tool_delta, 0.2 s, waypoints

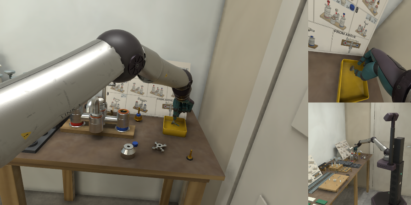R 148 355 771, -6 100 7, 49 -4 87, 9, tips 15 30 124, 15 64 125, 7 44 74, -10 41 65, -21 39 59. Base. Camera 407, 4 36 93, 99 -12 0

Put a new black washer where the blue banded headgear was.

R500500496500500500499t500500500i500500500m500500500r500500502l500500500
